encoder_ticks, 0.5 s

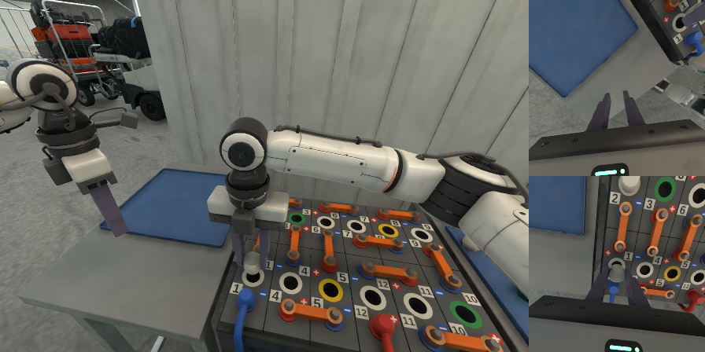R joints 88 16 -80 94 88 -100 96, 434 -23 79, 0 -1 -100, -31 -95 1, 36. L joints 98 43 -81 89 -84 104 -4, 500 242 151, 0 0 -100, -77 -64 0, 30. Torso joints 313. Base. Camera 158 -11 463, 83 -11 -54, -13 -99 0
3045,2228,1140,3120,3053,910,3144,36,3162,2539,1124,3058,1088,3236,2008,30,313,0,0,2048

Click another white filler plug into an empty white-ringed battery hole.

3034,2230,1134,3123,3042,920,3144,0,3162,2539,1124,3058,1088,3236,2007,30,313,0,0,2048
